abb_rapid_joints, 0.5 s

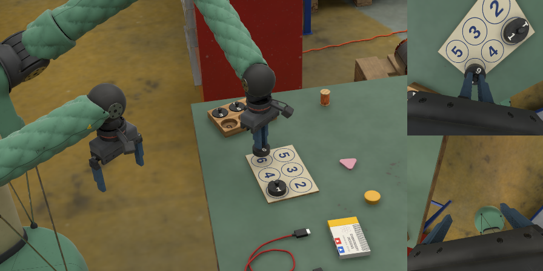R joints 103 19 -85 97 103 -97 79, 717 95 1030, 0 0 -100, 0 -100 0, 110. L joints -42 129 26 94 118 -67 21, 790 522 892, 0 0 -100, 0 -100 0, 13. Torso joints 503. Camera 1783 -588 2088, -59 53 -61, 71 69 -8
T_ROB_R: MoveAbsJ [102.9,19.3,-85.0,97.3,102.9,-97.4,79.3], vmax, fine, tool0;
T_ROB_R: g_MoveTo 110.0;
T_ROB_L: MoveAbsJ [-42.5,128.7,25.8,94.1,117.9,-66.6,20.9], vmax, fine, tool0;
T_ROB_L: g_MoveTo 13.2;
Set_torso [502.7];

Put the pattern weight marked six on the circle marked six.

T_ROB_R: MoveAbsJ [102.9,19.4,-85.0,97.4,102.9,-97.3,79.4], vmax, fine, tool0;
T_ROB_L: MoveAbsJ [-44.7,128.7,25.5,94.5,116.8,-64.1,21.5], vmax, fine, tool0;
T_ROB_L: g_MoveTo 0.3;
